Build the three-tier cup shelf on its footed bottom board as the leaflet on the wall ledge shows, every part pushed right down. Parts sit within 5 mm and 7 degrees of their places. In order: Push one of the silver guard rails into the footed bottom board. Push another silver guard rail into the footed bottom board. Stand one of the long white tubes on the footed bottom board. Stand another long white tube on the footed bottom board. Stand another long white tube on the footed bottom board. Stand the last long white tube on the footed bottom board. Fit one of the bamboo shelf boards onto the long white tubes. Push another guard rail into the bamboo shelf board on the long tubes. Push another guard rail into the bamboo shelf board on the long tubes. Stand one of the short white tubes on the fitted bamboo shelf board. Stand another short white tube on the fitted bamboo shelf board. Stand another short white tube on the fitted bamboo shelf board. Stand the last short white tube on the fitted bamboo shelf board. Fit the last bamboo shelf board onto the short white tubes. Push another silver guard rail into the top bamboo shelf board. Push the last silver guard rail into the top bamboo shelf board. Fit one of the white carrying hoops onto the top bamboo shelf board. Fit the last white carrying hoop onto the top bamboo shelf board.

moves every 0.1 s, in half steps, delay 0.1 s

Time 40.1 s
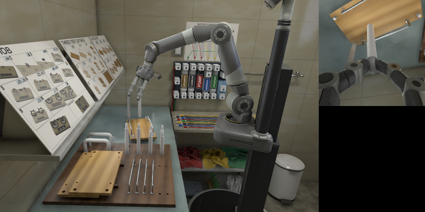C520 R473594583471596506472497404005t500485676i530595676m500514678r470594676e580502538

R528502601500512500500e488506524
R526504595500512500500e486508525
R523514583501512502500e486508523
R519526563501508502500
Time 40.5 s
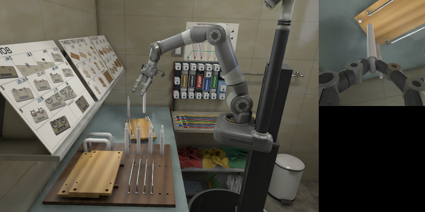C520 R479595605471595508462496407005t500485676i530595676m500514678r470594676e577503543

R512538534500504500500
R502540510
R500526500
hold
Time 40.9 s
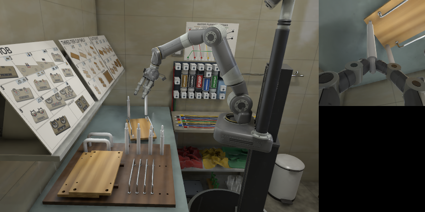C520 R481603611471595508460496408005t500485676i530595676m500514678r470594676e574505547

hold
hold
R500510500
R501518502498500501500
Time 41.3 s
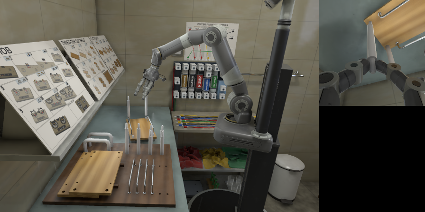C520 R481604611471595508460496408005t500485676i530595676m500514678r470594676e574505547

R501522502
R503524501
R503524501
R500522500
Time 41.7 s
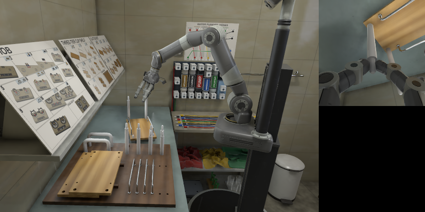C520 R482609611471595508460495409005t500485676i530595676m500514678r470594676e573506548

R500514500
hold
hold
hold
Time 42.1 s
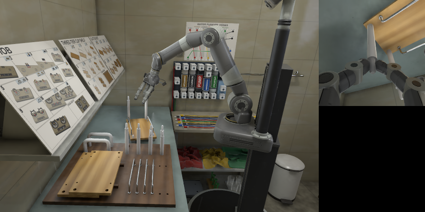C520 R482611611471595508460495409005t500486676i530595676m500514678r470594676e572506548

Rt500507497m500488495
R499500498t500502499m500496498
Rt500499500m500501500
Rt500498500m500502500
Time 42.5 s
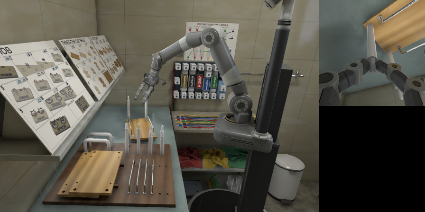C520 R482611611471595508460495409007t500485676i530595676m500515678r470594676e572506548

R500500500t500497500m500503500
R500494500t500496500m500504500
R499470498t500492500i500515492m500507500r500513493
R498446490i500519489m500505500r500517491
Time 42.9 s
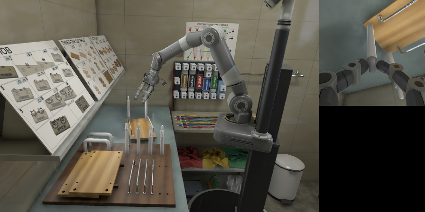C520 R482610611471595507460495409014t500481676i530595676m500519678r470594676e572506548

R497444460499496498500i500518489r500522488
R495456429499492498500i500515489r500514491
R492470411501490497500i500512491r500512491
R491478404500490496500i500509493r500505496
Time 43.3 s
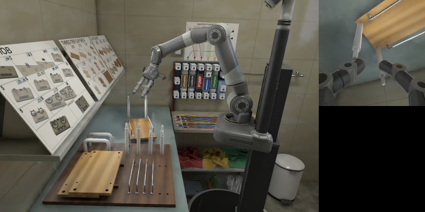C520 R481599600471595506464495407024t500476676i530618663m500523678r470617664e578503544

R491484402500490496500r500509492
R491486402501490497500r500504496
R490490401501488497500r500502498e515494472
R490494401500488496500
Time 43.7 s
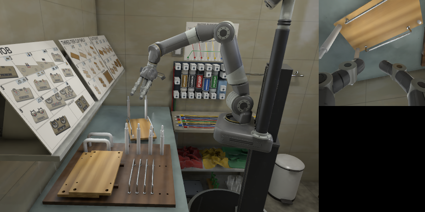C520 R479595578473596505471497404024t500475676i530625657m500523678r470624658e584500539

R489500399500490496500
R490502401498490496500
R492504400498488496500
R489506403501488497500
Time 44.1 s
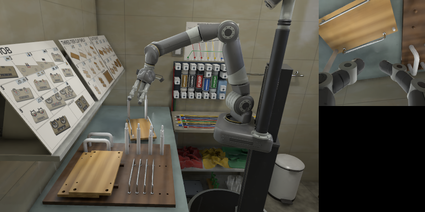C520 R476595556475597503479498402024t500475676i530625657m500523678r470624657e586500534

R488508401501488497500
R485508400499490498500
R484508401499490498500
R482508402500488496500
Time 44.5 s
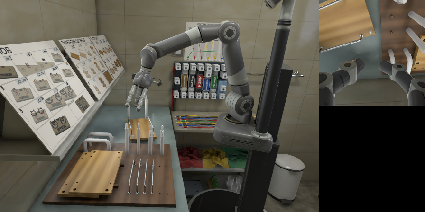C520 R473597534477597502487499401024t500475676i530625657m500523678r470624657e584500529

R479508405500488496500
R474508405499488498500e471516464
R474508405499490498500
R475512411499490498500
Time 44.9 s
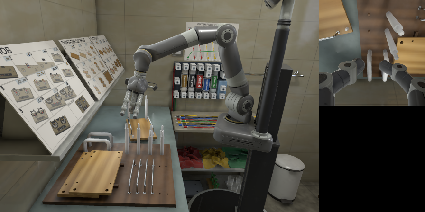C520 R469599512479598500496500400024t500475676i530625657m500523678r470624657e578503523

R482526438500492500500
R492534469500496500500
R497524488
hold
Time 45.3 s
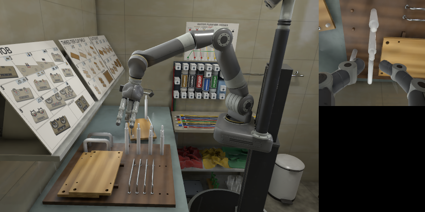C520 R465604500481598500501500400024t500475676i530625657m500523678r470624657e572507517

hold
hold
R498514501
R494528502
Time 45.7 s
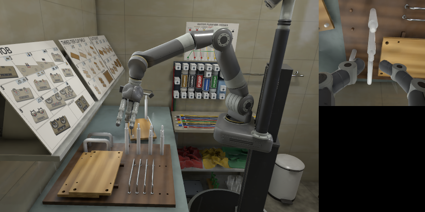C520 R465605500480598500501500400024t500475676i530625657m500523678r470624657e572507517

R494532502
R494528500
R496526500
R496524500
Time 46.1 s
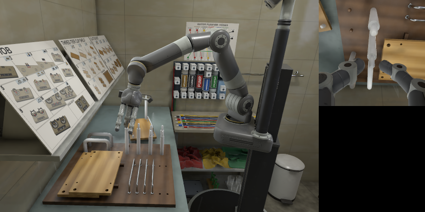C520 R464612500480598500501500400024t500475676i530625657m500523678r470624657e569509516

R498514501
R500504500
hold
hold
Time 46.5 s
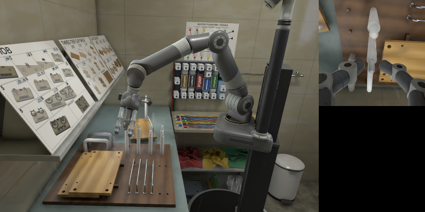C520 R463615500480598500501500400024t500475676i530625657m500523678r470624657e567510516

Rt500504500m500496500
Rt500505500m500495500
Rt500505500m500495500
Rt500505500m500495500
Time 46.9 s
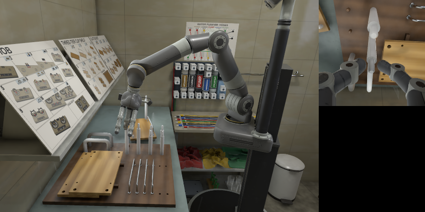C520 R463615500480598500501500400017t500479676i530625657m500519678r470624657e567510516

Rt500505500m500495500
Rt500505500m500495500
Rt500505500m500495500
Rt500502499m500497498
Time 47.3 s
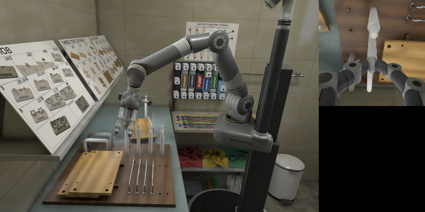C520 R463614500480598500501500400008t500483676i530625657m500515679r470624657e567510516

Rt500505498i500498502m500491496r500496504
Rt500508496i500493506m500486493r500493506
R500496500t500509496i500491508m500485494r500493506
R501472502i500491507r500492506
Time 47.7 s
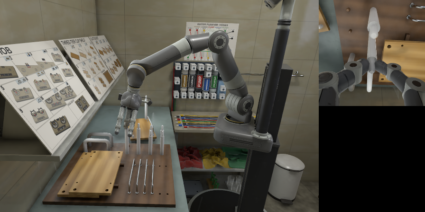C520 R463615500480598500501500400006t500484676i530620661m500514678r470620661e567510516

R501446508i500491506r500492506
R503442535498500501500i500494504r500492506
R507452564i500498501r500492505
R509464587497500499500r500492505
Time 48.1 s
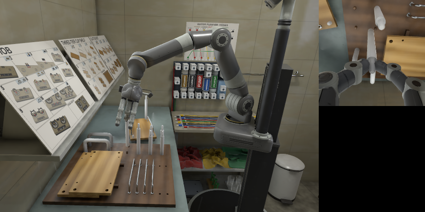C520 R464604505479598499501499400006t500485675i530606672m500514678r470611668e571508518

R509470596497500499500
R509474598497500499500i500504497r500493504
R509478598497500499500e511492526
R509492585e506496519
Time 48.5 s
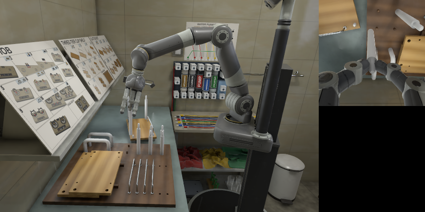C520 R466598526480598497501497400006t500485675i530602674m500514678r470602673e575504527

R507510566497500499500e498500516
R503530540r500498501
R499538513
R499526498
